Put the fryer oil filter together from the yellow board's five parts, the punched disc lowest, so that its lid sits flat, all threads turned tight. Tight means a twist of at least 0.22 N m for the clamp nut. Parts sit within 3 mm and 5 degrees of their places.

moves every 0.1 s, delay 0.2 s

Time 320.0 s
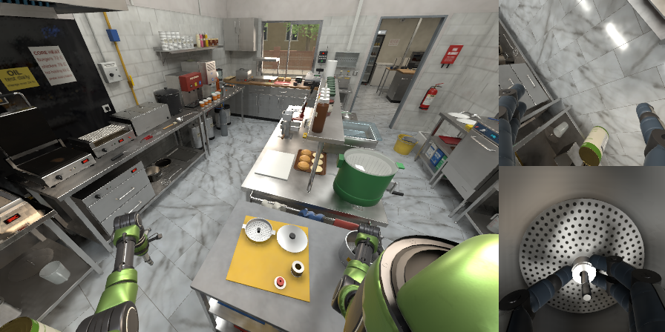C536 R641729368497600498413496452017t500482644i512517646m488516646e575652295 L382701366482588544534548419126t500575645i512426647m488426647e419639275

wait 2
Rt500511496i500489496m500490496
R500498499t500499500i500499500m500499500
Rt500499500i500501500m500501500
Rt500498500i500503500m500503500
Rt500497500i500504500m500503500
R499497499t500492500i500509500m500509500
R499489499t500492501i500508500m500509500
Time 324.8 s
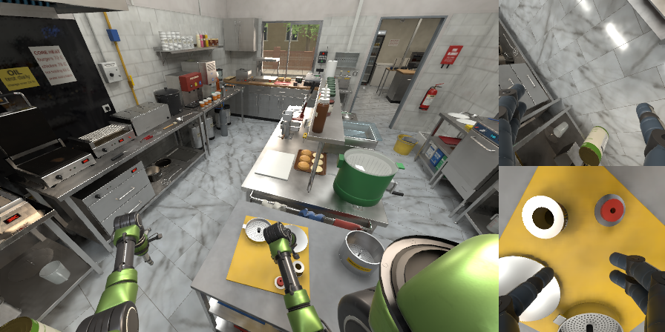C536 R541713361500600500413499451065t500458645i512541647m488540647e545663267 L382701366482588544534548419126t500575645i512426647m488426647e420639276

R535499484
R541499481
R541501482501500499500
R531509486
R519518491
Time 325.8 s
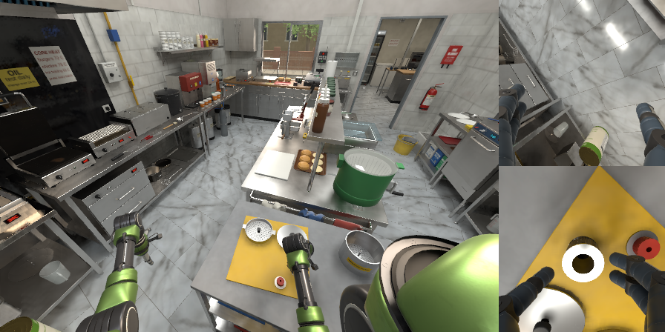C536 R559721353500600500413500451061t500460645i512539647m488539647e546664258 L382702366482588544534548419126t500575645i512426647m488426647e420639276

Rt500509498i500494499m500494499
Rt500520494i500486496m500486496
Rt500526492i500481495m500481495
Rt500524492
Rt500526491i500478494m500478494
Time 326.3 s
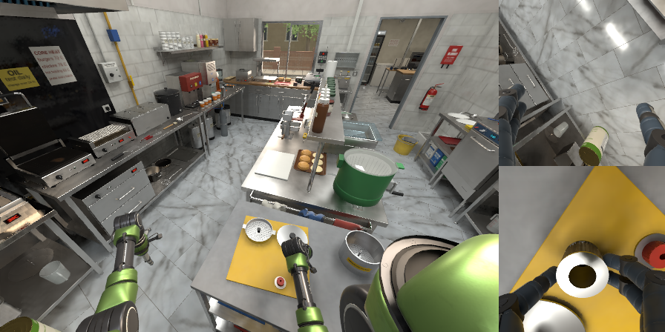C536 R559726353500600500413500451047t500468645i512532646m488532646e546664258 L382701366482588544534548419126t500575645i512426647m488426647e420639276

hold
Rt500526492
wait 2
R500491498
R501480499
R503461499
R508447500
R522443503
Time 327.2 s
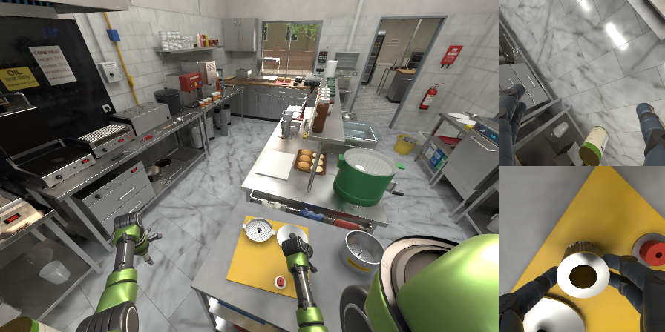C536 R560721353500600500413500451046t500469644i512532646m488532646e546664257 L382701366482588544534548419126t500575645i512426647m488426647e420639276

R537448506
R553459510
R563469511
R568476512
R570479512500500500500
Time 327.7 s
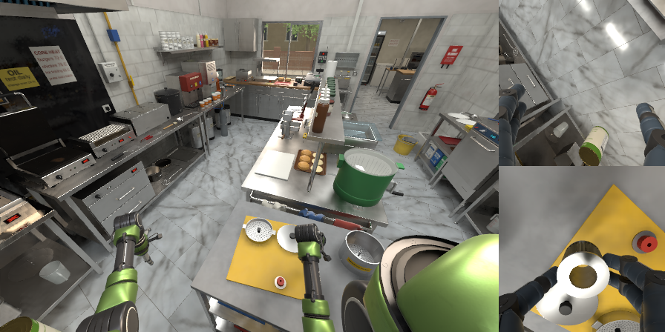C536 R574702356500600500413500451046t500469644i512532646m488532646e547664263 L382701366482588544534548419126t500575645i512426647m488426647e420639276

R571480513
R571481513500500500500
R571482513
R571484512
R572488512
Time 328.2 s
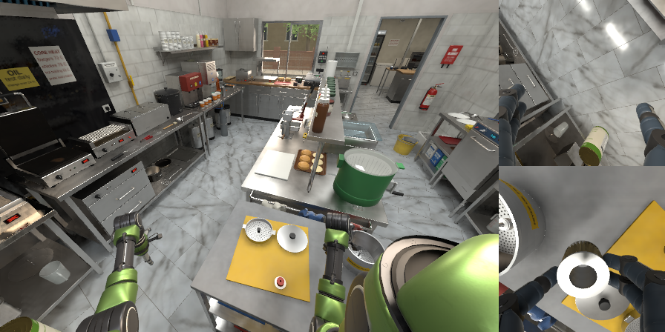C536 R602694361499600500413499451046t500469644i512532646m488532646e554662276 L382701366482588544534548419126t500575645i512426647m488426647e420639276

R572491513
R571495513500500500500
R568501512
R555517509
R539532506
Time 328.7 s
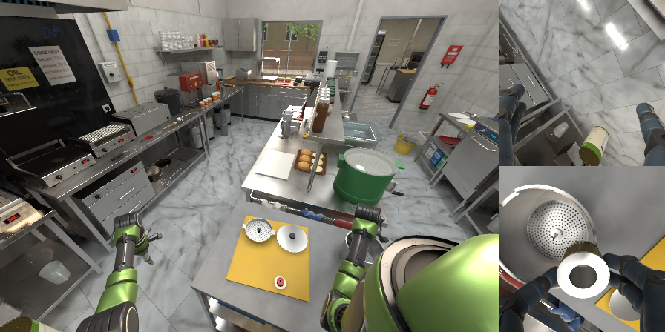C536 R631692367498600499413498451046t500469644i512532646m488532646e568656289 L382701366482588544534548419126t500575645i512426647m488426647e419639275

R521538503
R509534501
R501522499
R499511498
hold
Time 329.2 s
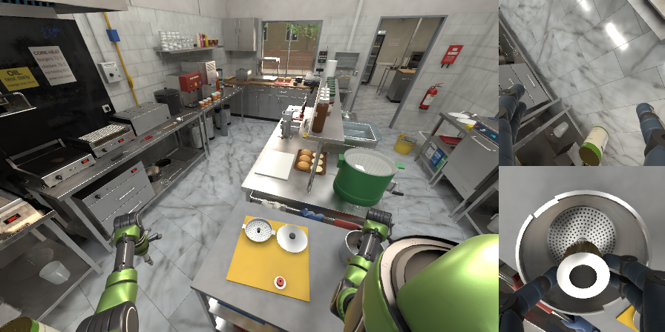C536 R641704369498600499413498451046t500469644i512532646m488532646e573653292 L382701366482588544534548419126t500575645i512426647m488426647e419639275

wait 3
R499499499
hold
R498499499
hold
hold
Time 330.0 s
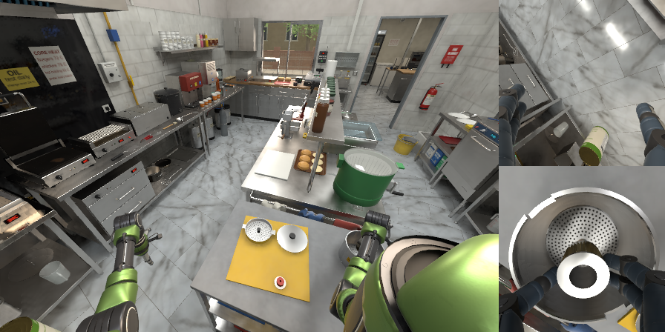C536 R641705369499600499413498451046t500469644i512532646m488532646e573653292 L382701366482588544534548419126t500575645i512426647m488426647e419639275

hold
R499509498
R499519498
R498524497
R499523498500500499500
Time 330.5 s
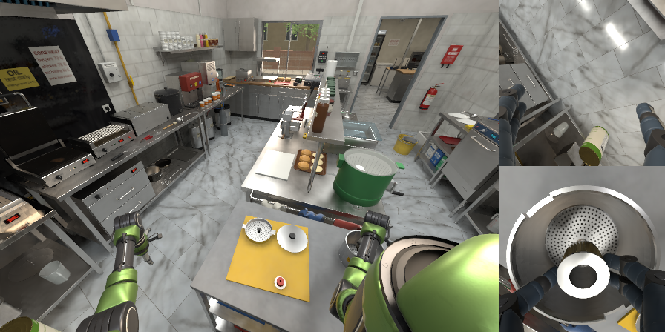C536 R641708369498600499413498451046t500469644i512532646m488532646e572654292 L382701366482588544534548419126t500575645i512426647m488426647e419639276

R499523498
R499525499
R499524499
R500520499
R500516498
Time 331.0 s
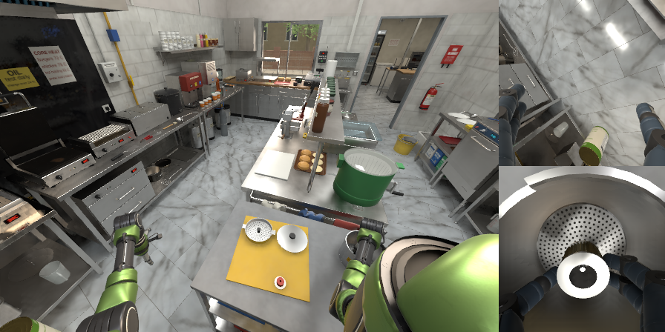C536 R640718368499600499413499451046t500469644i512532646m488532646e572653292 L382701366482588544534548419126t500575645i512426647m488426647e419639275

R500513498
R499508498
hold
hold
hold
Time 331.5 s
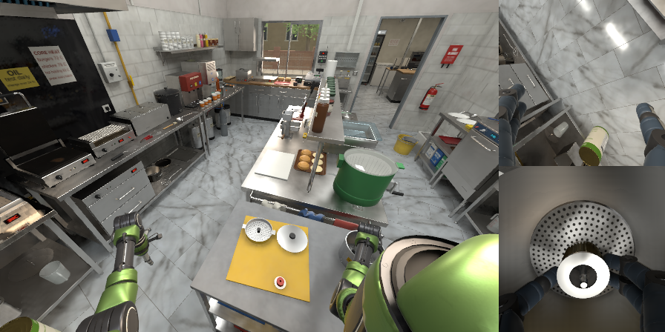C536 R640723368499600499413499451046t500469644i512532646m488532646e573653293 L382701366482588544534548419126t500575645i512426647m488426647e419639275

Rt500519495i500483496m500483496
Rt500507499i500494499m500494499
R500498499t500499500i500501500m500501500
Rt500498500i500502500m500502500
Rt500497500i500503500m500503500
R499497498t500497500i500504500m500504500
R499489498t500492500i500507500m500508500
R499479498m500506500
R499461499t500495501i500503500
R499446499t500505501i500495500m500495500
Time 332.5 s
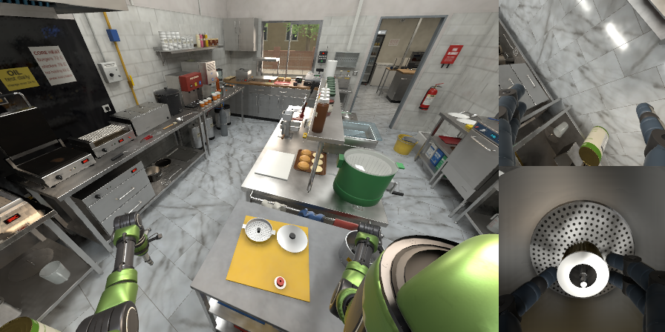C536 R640722368499600499413499451061t500461645i512539646m488539646e572653292 L382701366482588544534548419126t500575645i512426647m488426647e419639275

R494436497t500508501i500493501m500492501
R485435494t500508500i500495500m500495500
R468449490t500502500m500498500
R451466485500499501500t500505500i500495500m500495500
R438483481i500495500
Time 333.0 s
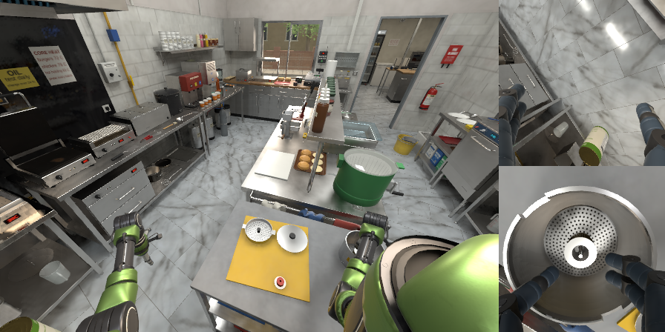C536 R638701368500600500413500451052t500466646i512535647m488535647e570655290 L382701366481588544534548419126t500575645i512426647m488426647e419639275

R432493479500498500500i500495500m500495500
R430500479t500511497i500492498m500492498
R430505479t500501500i500499500m500499500
R430509479499499501500t500498500
R431512479500498501500t500495501i500502501
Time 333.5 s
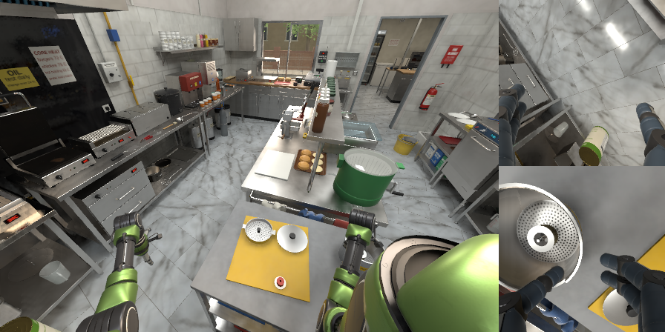C536 R614695361500600500414500450036t500474644i512527646m488527646e556661277 L382701366482588544534548419126t500575645i512426647m488426647e420639276

R432516479
R433519480
R434521480500499500500
R434522480
R434523480500498500500
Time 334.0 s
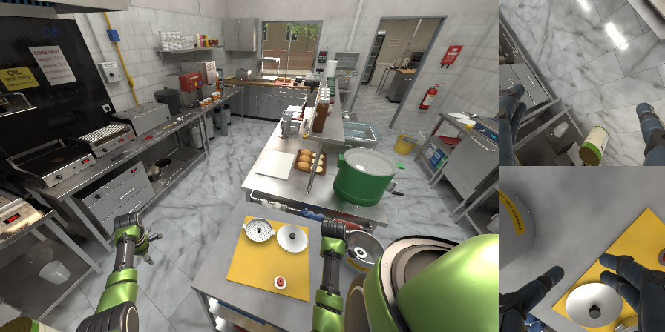C536 R587701354500600500414500448042t500470645i512529647m488529647e547664262 L382701366482588544534548419126t500575645i512426647m488426647e420639276

R434523480
R435523480500498501500
R435523480
R436522481500499501500
R439522482500499501500
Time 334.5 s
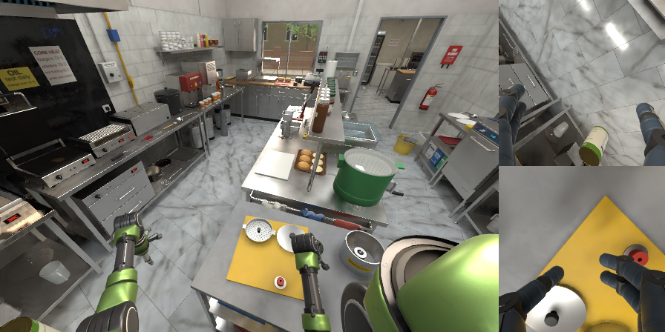C536 R560710346501600500416501446042t500470645i512529647m488529647e547663250 L382701366482588544534548419126t500575645i512426647m488426647e420639276

R449518485500499501500
R462514488500499501500
R477508492
hold
hold
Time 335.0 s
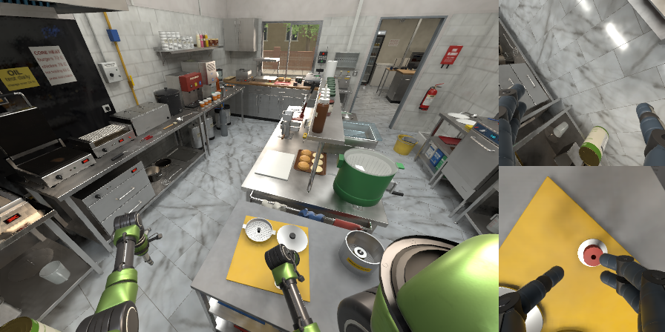C536 R539718340501600500416501445042t500470645i512529647m488529647e550663248 L382702366482588544534548419126t500575645i512426647m488426647e420639276

hold
hold
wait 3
R501499500
hold
hold
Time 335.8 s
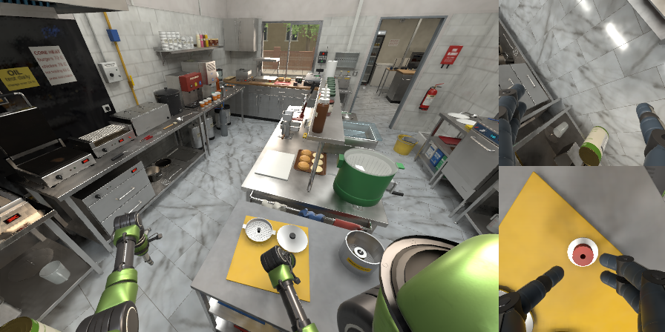C536 R537718340500600500416500445042t500470645i512529647m488529647e550663248 L382701366482588544534548419126t500575645i512426647m488426647e420639276

R501500499
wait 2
R500506499
R500513499
R500524499
R500532499t500504500i500496500m500496500
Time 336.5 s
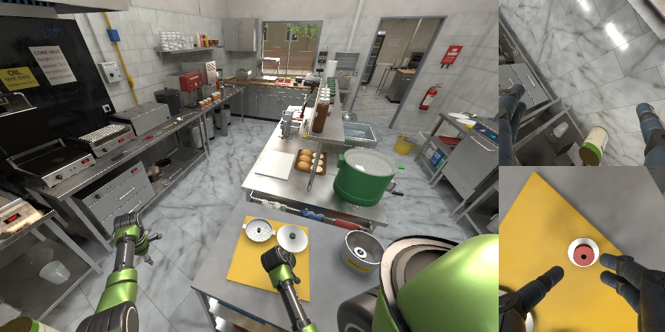C536 R537720340500600500416500445042t500470645i512529647m488529647e550663248 L382701366482588544534548419126t500575645i512426647m488426647e420639276

R500531499t500511500i500489500m500488500
R500525499t500506499i500495499m500495499
R500515499t500502500i500498500m500498500
Rt500502499i500498499m500498499
Rt500513496i500489497m500489497
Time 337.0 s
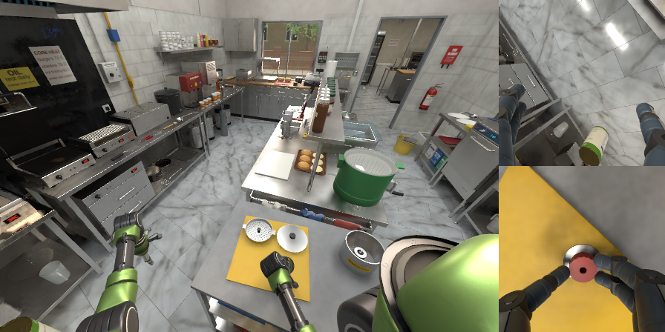C536 R537730340500600500416500445029t500476645i512523646m488523646e550663249 L382701366482588544534548419126t500575645i512426647m488426647e420639276

Rt500522491i500482494m500482494
Rt500525489i500480493m500480493
Rm500480493
hold
hold
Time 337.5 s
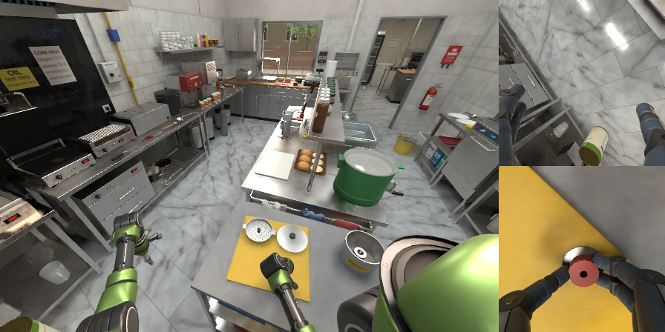C536 R537731340500600500416500445024t500480644i512520646m488520646e550663249 L382701366482588544534548419126t500575645i512426647m488426647e420639276

R500491499
R501480499
R503461500
R508447501
R523444505
R539451510
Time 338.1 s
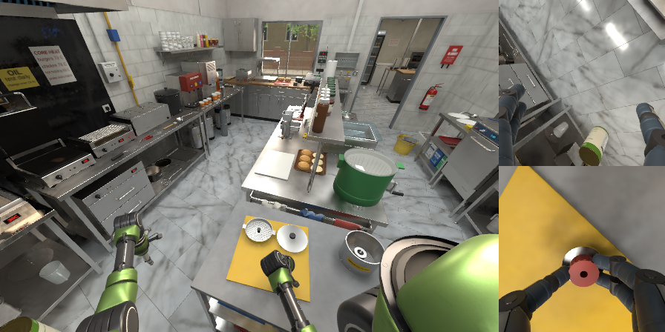C536 R538722340500600500416500445024t500480644i512520646m488521646e550663248 L382701366482588544534548419126t500575645i512426647m488426647e420639276

R555465514
R564475517499500500500
R569482518
R571484519500500500500
R571485519500500500500
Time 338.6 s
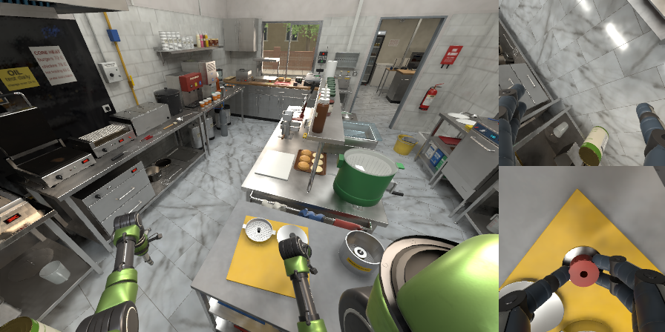C536 R558707346499600499416499445024t500480644i512520646m488521646e547663251 L382701366482588544534548419126t500575645i512426647m488426647e420639276

R571486519
R571486518
R571486518500500500500
R571486518
R571486519
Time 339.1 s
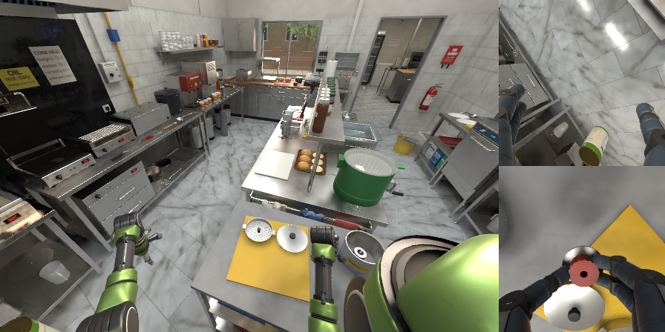C536 R586702353498600499417498445024t500480644i512520646m488521646e548664263 L382701366482588544534548419126t500575645i512426647m488426647e420639276

R571488519
R571489519
R571491518500500500500
R570492518
R570496518
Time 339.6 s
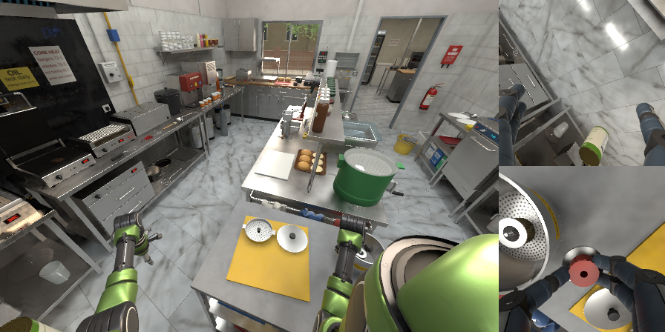C536 R614698361497600498417497445024t500480644i512520646m488521646e558661279 L382701366482588544534548419126t500575645i512426647m488426647e420639276

R567502518t500522491i500480493m500480492
R554517514500500500500
R538532509
R520538504
R508535501
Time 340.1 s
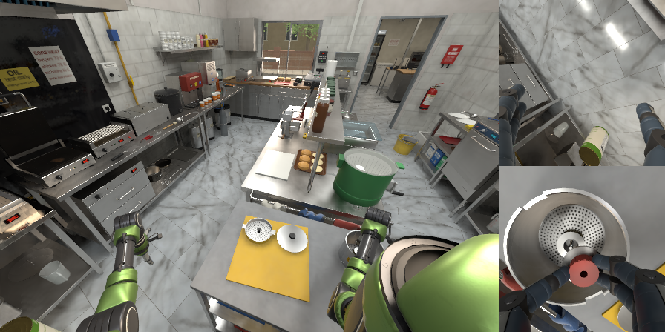C536 R639701368496600498417495445024t500480644i512520646m488520646e572654292 L382701366482588544534548419126t500575645i512426647m488426647e419639275

R501523499
hold
hold
hold
R499499499
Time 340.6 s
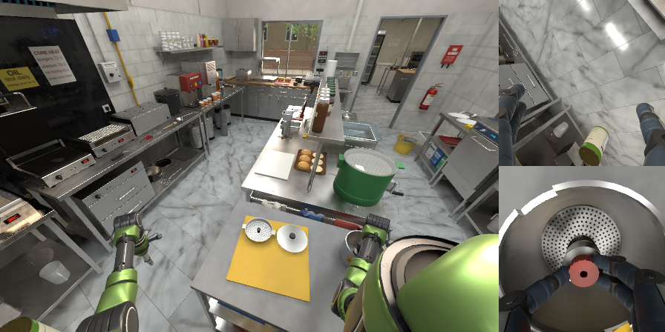C536 R641711369497600498417496445024t500480644i512520646m488520646e574653293 L382701366482588544534548419126t500575645i512426647m488426647e419639275

hold
hold
hold
R498498498
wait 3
R499500498500500499500
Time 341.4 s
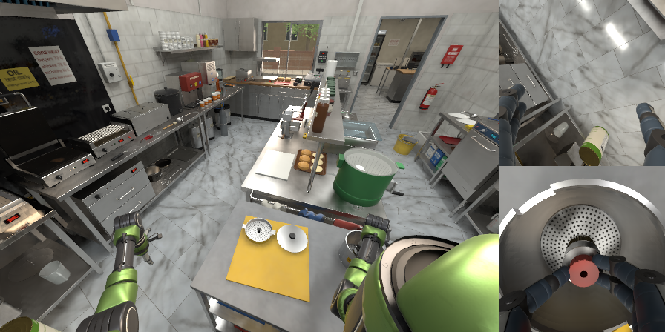C536 R641711368497600498417496445024t500480644i512520646m488520646e573653292 L382701366482588544534548419126t500575645i512426647m488426647e419639275

R499503498
R499506498
R499508498
R499508499
R499508499
R500505499
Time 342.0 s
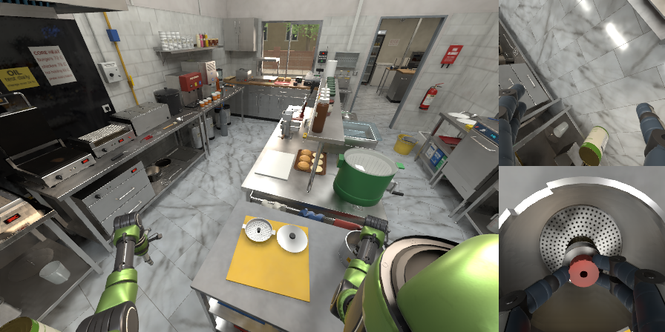C536 R641713368498600498417497445024t500480644i512520646m488520646e573653292 L382701366482588544534548419126t500575645i512426647m488426647e419639275

hold
hold
hold
R499499498500520500500
R499499498500540500500
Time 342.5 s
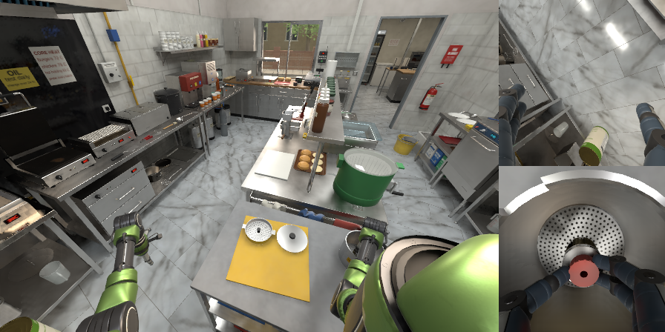C536 R641715368498600498417497445024t500480644i512520646m488520646e573653292 L382701366482588544534548419126t500575645i512426647m488426647e419639276

R499499498500557500500
R500499498500563500500
R499499498500566500500
R499499498499566500500
R499499498499566500500
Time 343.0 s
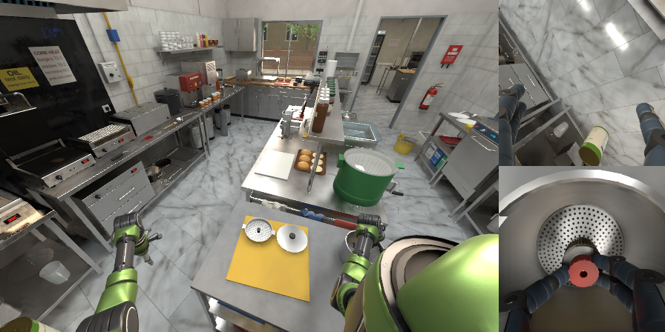C536 R640715368496600500400496500024t500479644i512520646m488520646e575649299 L382701366482588544534548419126t500575645i512426647m488426647e419639276

R499499498499566500500
R499499498499566500500
R499499498499566500500
R498499498499566500500
R498499498499562500500t500517494i500485494m500485494
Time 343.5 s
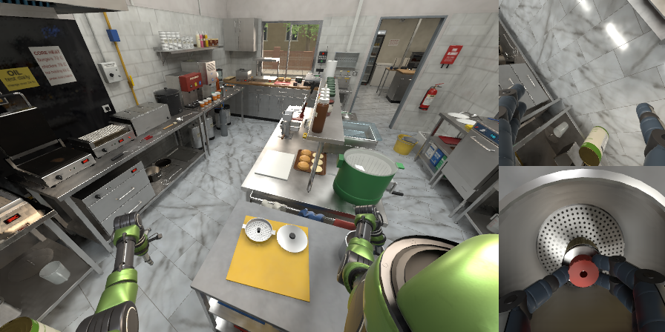C536 R641715368497600503438496579024t500479644i512520646m488520646e584637312 L382701366482588544534548419126t500575645i512426647m488426647e419639276

R499498498499546500500t500506499i500495499m500495499
Rt500499500i500501500m500501500
R499498498t500498500i500502500m500502500
R499498498501500501500t500498500i500503500m500503500
R499497498502482501500t500497500i500504500m500504500
